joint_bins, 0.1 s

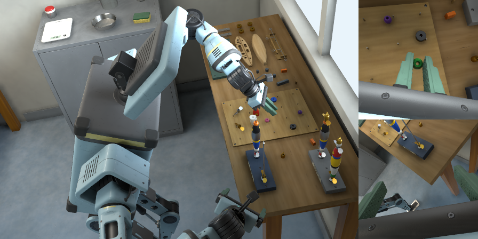R joints 62 87 -34 123 125 -54 -26, 418 -276 1071, 27 75 -60, 83 -50 -26, 110. L joints 128 49 -121 113 54 -48 68, 577 218 955, 61 -15 -78, -25 -97 -2, 17. Torso joints 441. Base. Camera 392 -972 2126, -12 71 -70, 99 1 -15

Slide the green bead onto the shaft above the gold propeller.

128 128 128 128 128 128 128 255 133 122 134 132 134 119 132 29 127 128 128 128
